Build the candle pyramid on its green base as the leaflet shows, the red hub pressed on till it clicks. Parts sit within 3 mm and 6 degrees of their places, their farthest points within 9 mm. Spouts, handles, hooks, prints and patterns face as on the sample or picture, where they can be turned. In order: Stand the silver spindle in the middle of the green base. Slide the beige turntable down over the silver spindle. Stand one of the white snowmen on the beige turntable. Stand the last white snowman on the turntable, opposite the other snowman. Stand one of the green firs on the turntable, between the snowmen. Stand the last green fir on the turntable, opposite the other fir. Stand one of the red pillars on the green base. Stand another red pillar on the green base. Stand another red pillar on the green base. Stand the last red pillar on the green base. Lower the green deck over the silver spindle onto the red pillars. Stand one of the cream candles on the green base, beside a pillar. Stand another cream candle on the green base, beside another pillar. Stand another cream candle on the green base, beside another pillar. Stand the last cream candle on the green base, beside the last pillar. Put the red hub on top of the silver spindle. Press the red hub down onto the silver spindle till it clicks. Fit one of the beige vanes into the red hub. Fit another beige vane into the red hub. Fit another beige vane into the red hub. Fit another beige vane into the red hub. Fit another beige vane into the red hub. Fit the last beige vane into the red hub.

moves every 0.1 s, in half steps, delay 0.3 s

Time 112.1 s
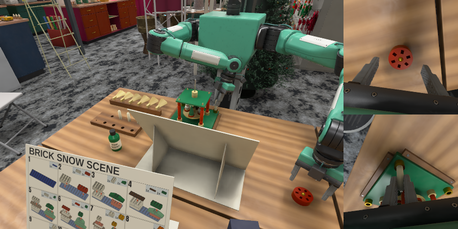C535 R556632461472595490535500406012e484557487 L605635339500600500565500424081e660559412

L498498501
hold
hold
R499504503
R499500503498500501512
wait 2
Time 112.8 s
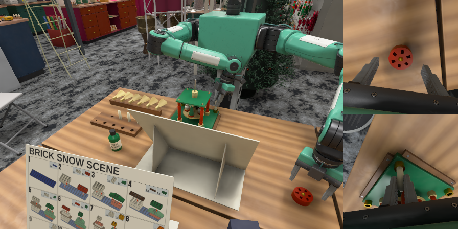C535 R556632461472595490535500406012e484557487 L605634339500600500565500424081e660559412

hold
R502492503
R512466507
R518438512
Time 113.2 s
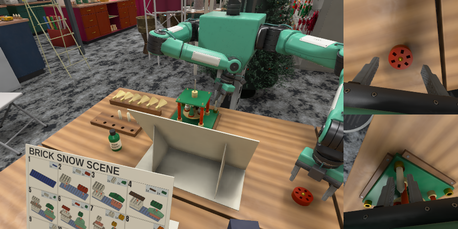C535 R556633461471595489535500406024e485557487 L605635339500600500565500424081e660559412

R506422527
R482420545500498500500
R447430565500496500500
R417442578500494500500
